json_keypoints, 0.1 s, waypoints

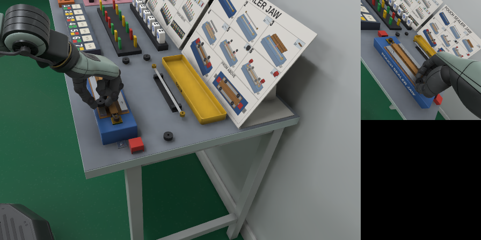R 526 -104 877, 0 0 -100, 98 20 0, 13, tips 20 41 148, 31 73 149, 7 73 149, -13 52 67. Base. Camera 375 -690 1361, 42 61 -68, 86 -51 7
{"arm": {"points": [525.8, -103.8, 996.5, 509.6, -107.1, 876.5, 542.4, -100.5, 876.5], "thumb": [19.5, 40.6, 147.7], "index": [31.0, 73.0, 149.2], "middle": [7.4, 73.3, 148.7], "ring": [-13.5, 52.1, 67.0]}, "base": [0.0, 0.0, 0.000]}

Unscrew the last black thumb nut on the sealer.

{"arm": {"points": [525.8, -104.8, 997.8, 518.0, -110.9, 877.7, 534.8, -99.1, 877.8], "thumb": [20.6, 56.6, 141.8], "index": [29.1, 64.6, 146.9], "middle": [7.1, 65.5, 145.9]}, "base": [-1.1, 0.0, 0.000]}
